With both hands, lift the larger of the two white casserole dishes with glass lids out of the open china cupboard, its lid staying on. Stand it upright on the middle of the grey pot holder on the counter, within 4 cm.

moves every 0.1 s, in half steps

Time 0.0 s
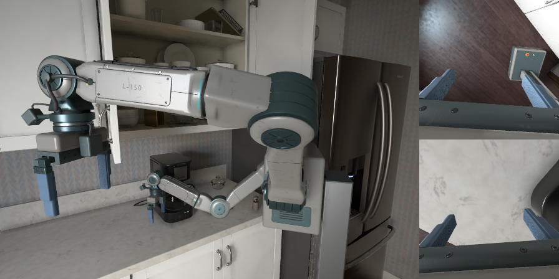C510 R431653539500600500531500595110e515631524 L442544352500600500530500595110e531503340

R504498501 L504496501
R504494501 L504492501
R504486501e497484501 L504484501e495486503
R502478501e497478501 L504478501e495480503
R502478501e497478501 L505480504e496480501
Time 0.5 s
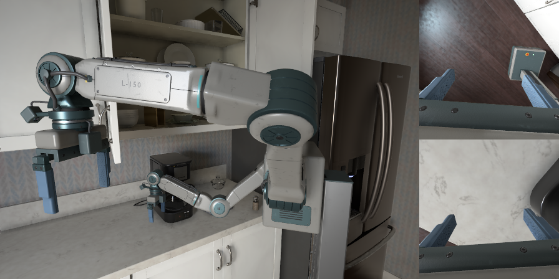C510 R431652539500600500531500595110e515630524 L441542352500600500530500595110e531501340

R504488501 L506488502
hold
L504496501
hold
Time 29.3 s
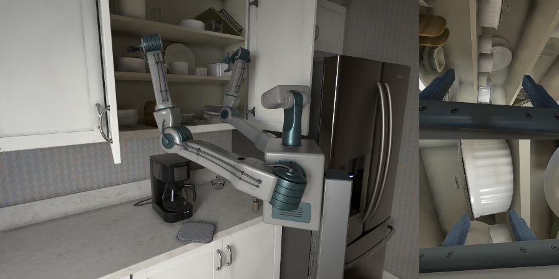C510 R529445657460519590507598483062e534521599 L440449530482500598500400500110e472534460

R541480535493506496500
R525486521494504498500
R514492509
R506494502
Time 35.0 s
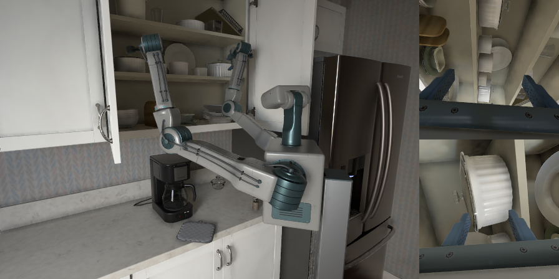C510 R534443659467530590510595472073e536514596 L439449530482500598500400500110e472534460

R479494550481506494500
R481496551481506494500
R481498546481504494500
R484500541483504494500
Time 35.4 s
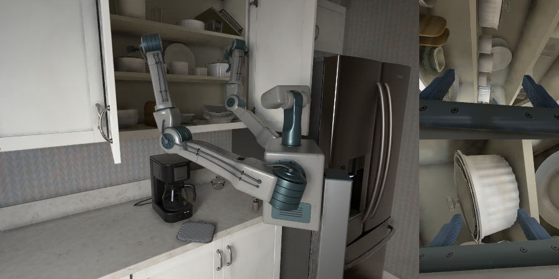C510 R530443668471541587513591461090e540506594 L439449530482500598500400500110e472534460

R486500535485502495500
R491502529487502496500
R494506519
R498510508494500498500
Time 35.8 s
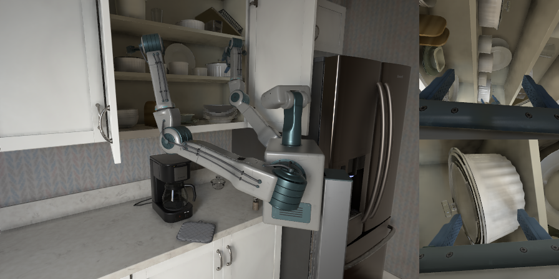C510 R528444673473548584514588454090e546500592 L440449530482500598500400500110e472534460

R499514502498500499500
R501514498
R501512496
hold
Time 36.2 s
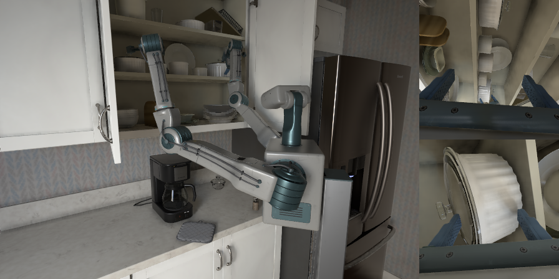C510 R528446674473548583514588454090e545502593 L439449530482500598500400500110e472534460

R502502492
R505502491
R506502487
R506502483
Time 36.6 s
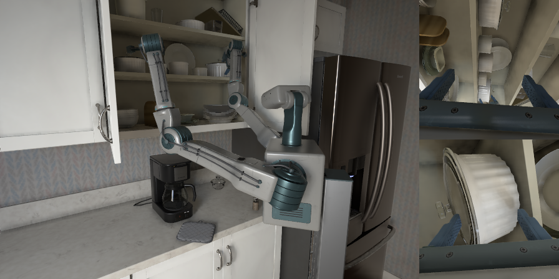C510 R528446672473548584514588454090e544503594 L440449530482500598500400500110e472534460

R507500479
R508500475
R509498473
R509498473
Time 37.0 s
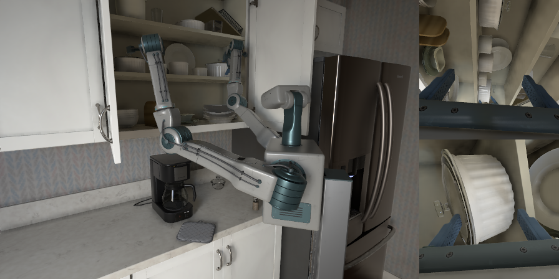C510 R529447669473548583515587454090e542504594 L439449530482500598500400500110e472534460

R507496477
hold
hold
hold
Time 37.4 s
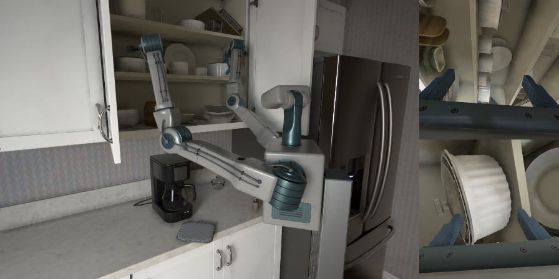C510 R530446668474549583515587454090e542505593 L440449530482500598500400500110e472534460

hold
R503494497
R500488500
R498482508
R497480516
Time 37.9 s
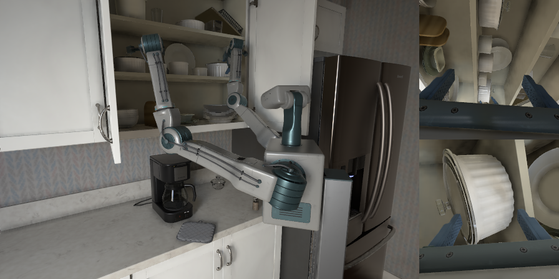C510 R529445669474549583515587453090e543503593 L439449530482500598500400500110e472534460

R495486522
R494494523
R496502518
R499508510
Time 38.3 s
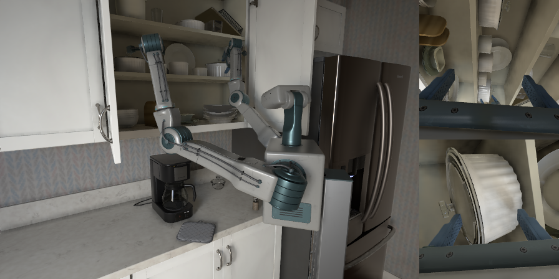C510 R528445673474549583515587453090e546500592 L440449530482500598500400500110e472534460

R499512502
R501514498
R502510494
R502510494
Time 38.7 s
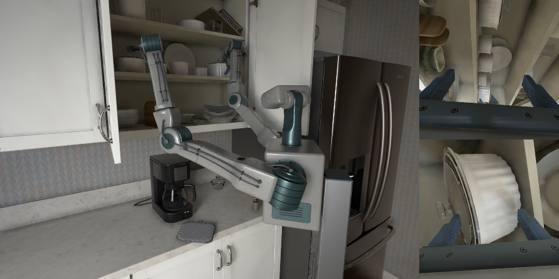C510 R528446673473548584514588455091e544503594 L440449530482500598500400500110e472534460

hold
hold
hold
R501508504
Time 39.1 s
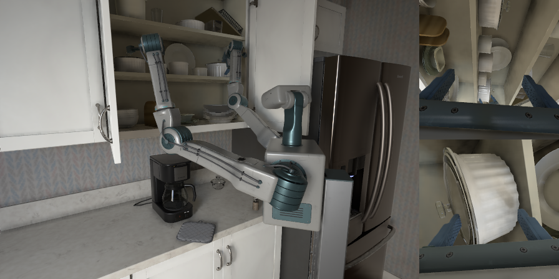C510 R528446672473547584514588455091e543504594 L440449529482500598500400500110e472534460

R501510503
R503510499
R505512491
R505510485
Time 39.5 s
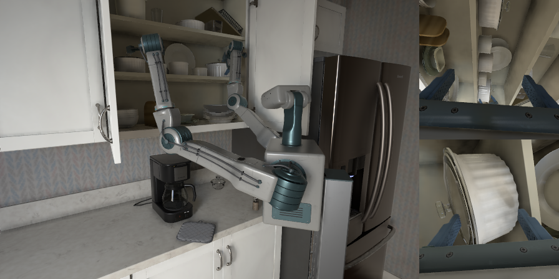C510 R528446672473546584514589456092e543505595 L439449530482500598500400500110e472534460

R507510477
R507510477
R507508477
R507508479
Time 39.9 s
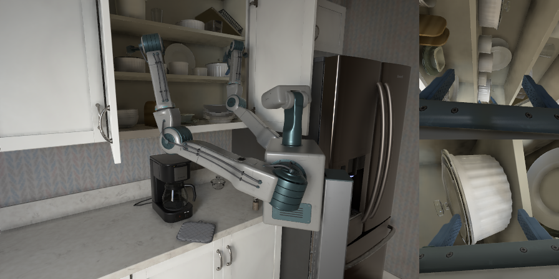C510 R530447668473547584514588455091e541507595 L440449530482500598500400500110e472534460

R507506479
R506504481
hold
R505502491
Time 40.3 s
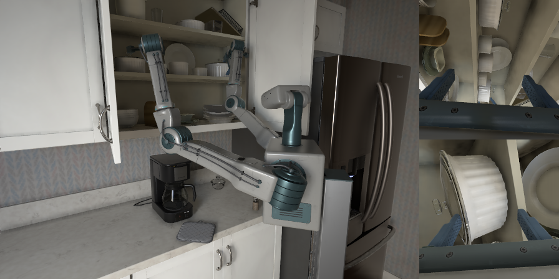C510 R530448666473548584514588455091e540507594 L440449530482500598500400500110e472534460

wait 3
R503500497
R504496495500500500500
R505488491504500501500
R507480485510500503500
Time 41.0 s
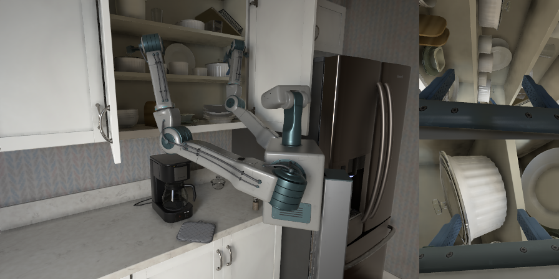C510 R530447665473547584514588455090e540507594 L439449530482500598500400500110e472534460

R508470475517500506500
R510466470525500508460
R507468473530500510460
R504474482532500511460
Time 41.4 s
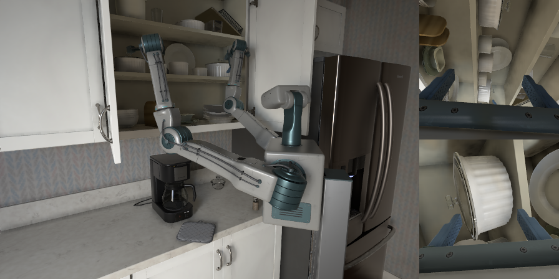C510 R532443662472536589511593466090e537510594 L440449530482500598500400500110e472534460

R501480496534502511500
R500484506534502511500
R501486511534500511460
R501484509533500509475
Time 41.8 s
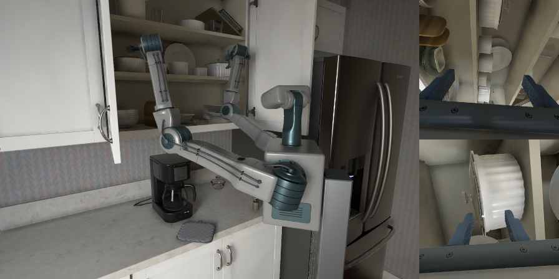C510 R531440663471516594504599484050e534519598 L439449530482500598500400500110e472534460

R500486506529500507500
R499488508523500507500
R497492510515500505500
R496494513
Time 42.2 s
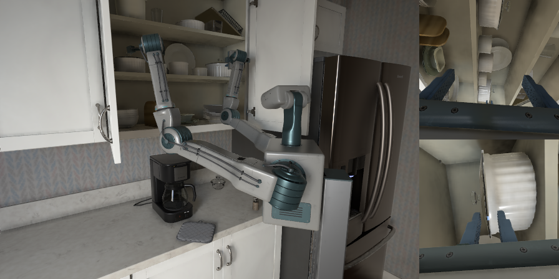C510 R531439665470502595500600498026e534525602 L440449530482500598500400500110e472534460

R495498515
R497498516
R499500510
R501498504
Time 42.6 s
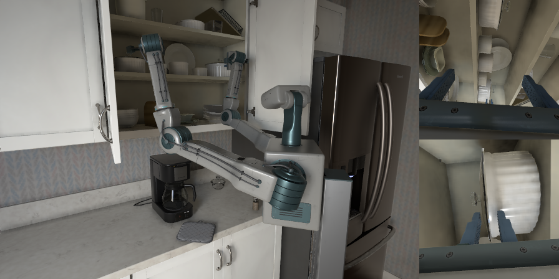C510 R530439668470501595500600499026e534526603 L439449530482500598500400500110e472534460

hold
hold
hold
hold
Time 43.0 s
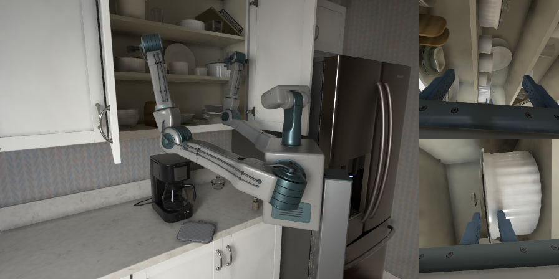C510 R530439669470501595500600499026e535526603 L440449530482500598500400500110e472534460

hold
hold
R503496499500500500474
hold
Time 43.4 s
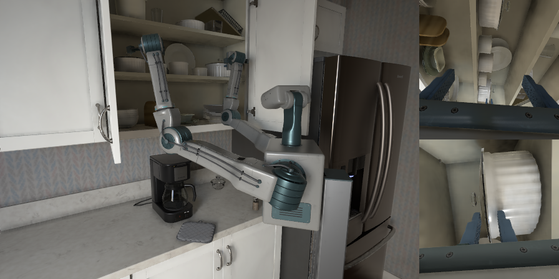C510 R529439669470501595500600499026e535526603 L439449530482500598500400500110e472534460

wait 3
R501500496500500500500
hold
R502500494
R502500492
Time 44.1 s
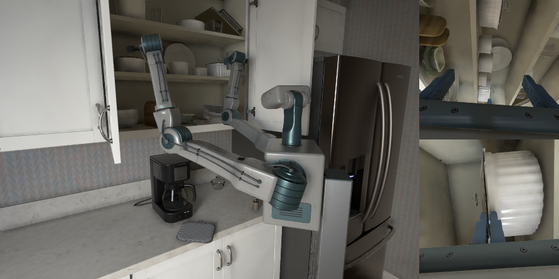C510 R529438669470500595500600500004e535526603 L440449530482500598500400500110e472534460

R503500490
R505500485
R507500479
R509500473
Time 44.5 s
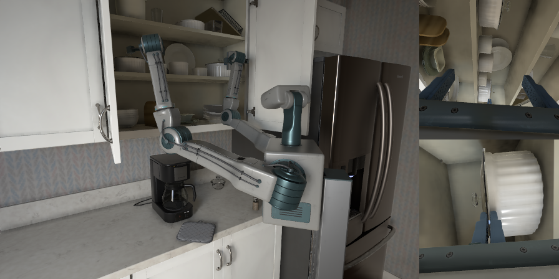C510 R530439669470500595499600500004e534526603 L439449531482500598500400500110e472534460

R510498470
R509498471
R507498477
hold
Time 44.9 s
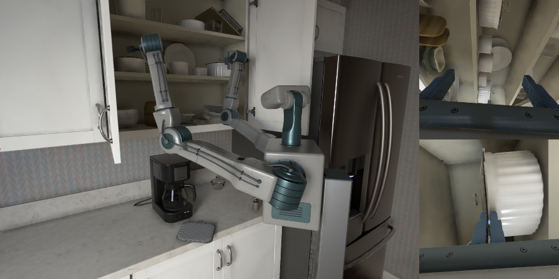C510 R531438665470500595500600500004e534526602 L440449530482500598500400500110e472535460

hold
hold
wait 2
R504498489
R506498483
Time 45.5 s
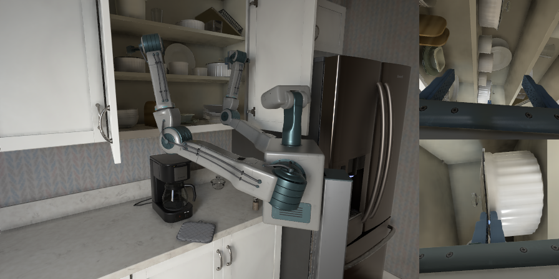C510 R531438665470500595500600500004e534526602 L439449530482500598500400500110e472534460

R509498473
R512498462
R514498456
R513498454
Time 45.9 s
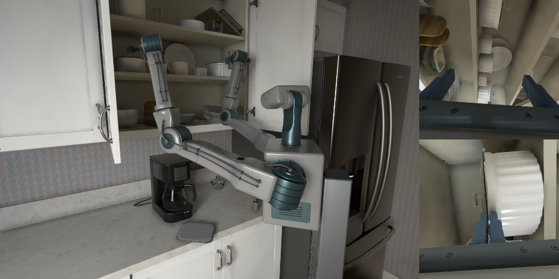C510 R532438661470500595500600500004e533526601 L439449530482500598500400500110e472534460

R512498456
R511498459
R511496468
R509496473500500500540
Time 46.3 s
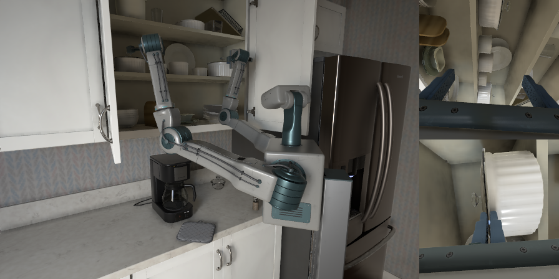C510 R533438656470500595500600499004e531525599 L439449530482500598500400500110e472534460

R506496481500500500540
R505496485502500501540
R506496489502498501540
R505496491502498501540
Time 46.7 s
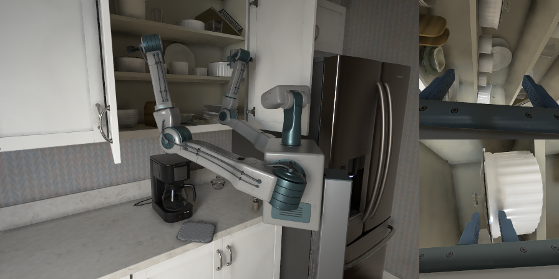C510 R534438654470500595500600500040e530525599 L439449530482500598500400500110e472534460

R503498497500500500540
R503498499500500500540
R501498498500500500540
R501498496500500500540
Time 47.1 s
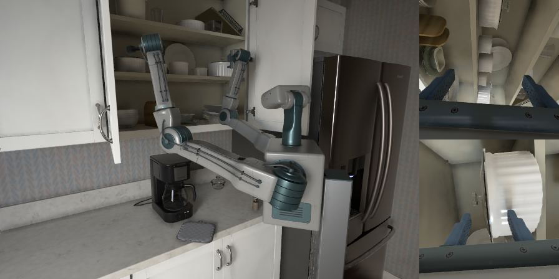C510 R534439654470500595500600500069e531525599 L440449530482500598500400500110e472534460

R502496494500500500540
R502496492500500500526
hold
hold
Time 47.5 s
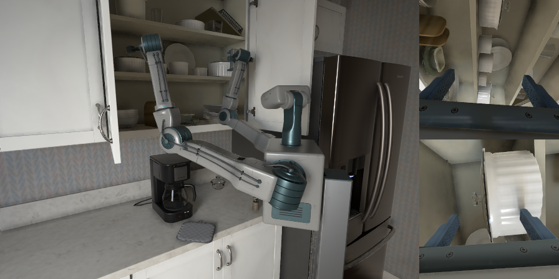C510 R534439654470500595500600500109e531525599 L439449530482500598500400500110e472534460

hold
hold
R504504493
R504512489
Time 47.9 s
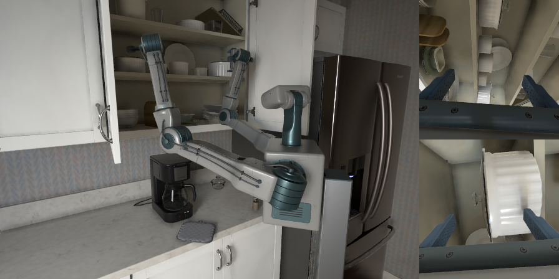C510 R534439654470500595500600500110e531525599 L439449530482500598500400500110e472534460

R506526483
R507536479
R508542484
R506542487
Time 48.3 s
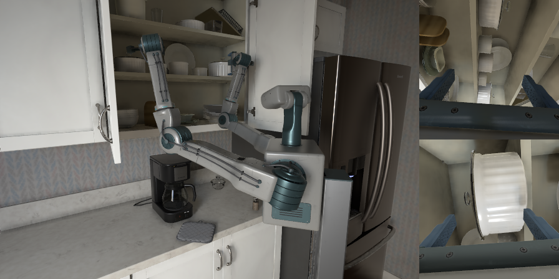C510 R535445651470500595500600500110e530531601 L439449530482500598500400500110e472534460

R504532495
R499522502
R499510510
R497502516
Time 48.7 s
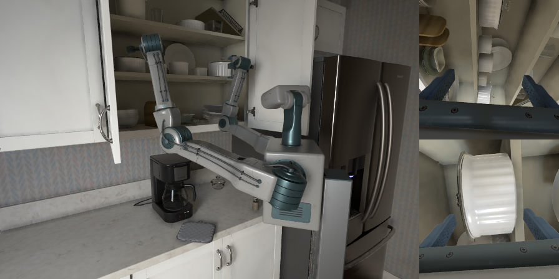C510 R534449653470500595500600500110e531536604 L440449530482500598500400500110e472534460

R493498521
R492496525
R491496527
R493496527
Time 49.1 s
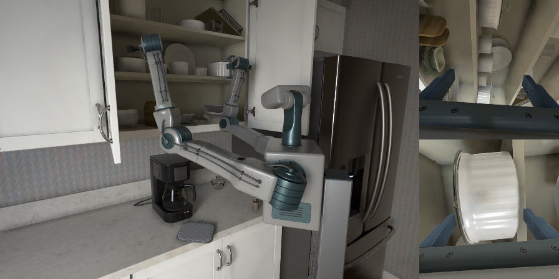C510 R533449658470500595500600499110e532537605 L439449530482500598500400500110e472534460

R495496522
R498496514
hold
R501496498
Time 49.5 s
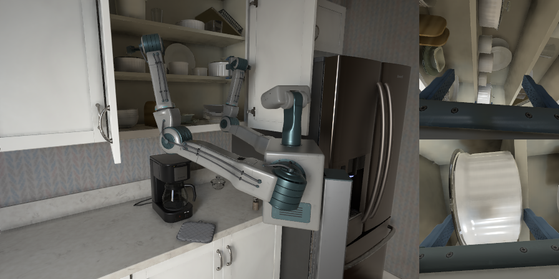C510 R532449661470500595500600499110e533537606 L440449530482500598500400500110e472534460

hold
hold
hold
hold
R502496501
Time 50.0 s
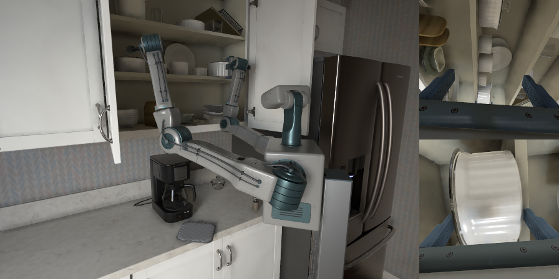C510 R532449661470500595500600500110e533537606 L439449530482500598500400500110e472534460

R501496504500500500460
R501496504500500500460
R502496501500500500460
R503498497500500500460
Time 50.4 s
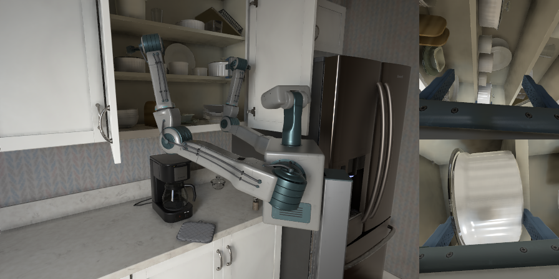C510 R531449662470500595500600499102e534537607 L440449530482500598500400500110e472534460

R503496497500500500460
R501496496500500500460
hold
hold
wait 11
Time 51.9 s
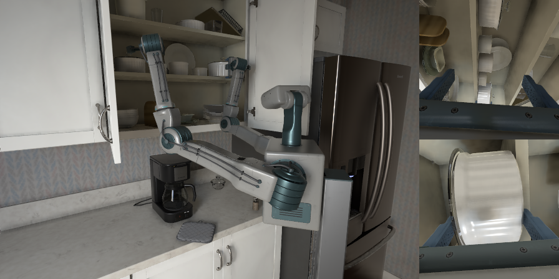C510 R531449662470500595500600499102e533537607 L440449530482500598500400500110e472534460

hold
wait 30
R504496495
R506498489
R510498482500502500500
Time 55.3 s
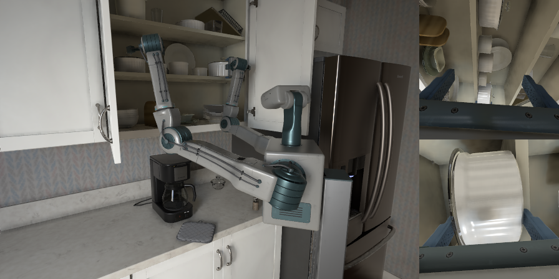C510 R531449662470500595500600499102e534537607 L439449530482500598500400500110e472534460

R516498470
R521498454501504498500
R524498439500504500500
R525498430501504498500
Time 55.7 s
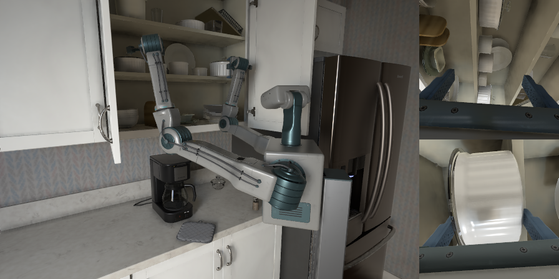C510 R534449656472500596499600500102e532536605 L439449530482500598500400500110e472535460

R522498425
R519498424501502498500
R512498424
R504496423
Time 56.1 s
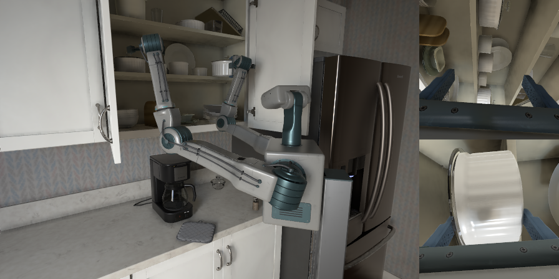C510 R537449645474500597499600500102e527535600 L440449530482500598500400500110e472534460

R496496423
R487496424
R478496425
R472496430
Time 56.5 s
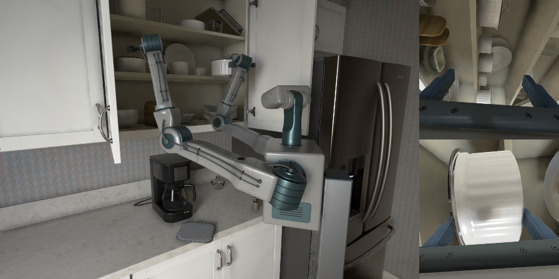C510 R535449633475500597499600500102e521533592 L440449530482500598500400500110e472534460

R470496438
R469496448
R475496460
R480496470
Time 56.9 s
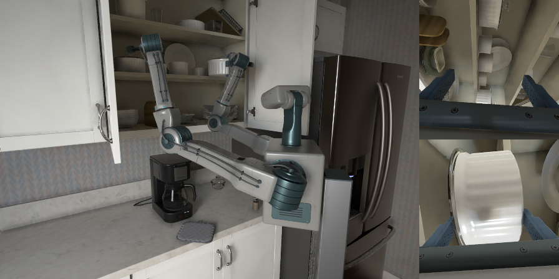C510 R530449626474500597499600500102e515533585 L439449530482500598500400500110e472534460

R489496482
hold
hold
hold
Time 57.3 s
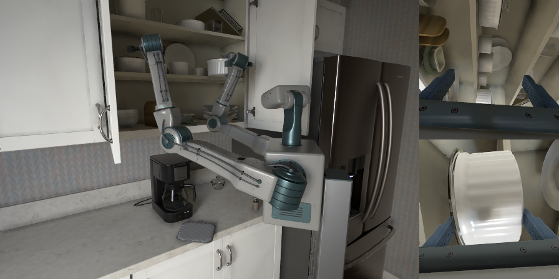C510 R529450625474500597499600500102e513533583 L440449530482500598500400500110e472534460

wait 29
R494494485
R486494479501496498500
R475492468
R465490459
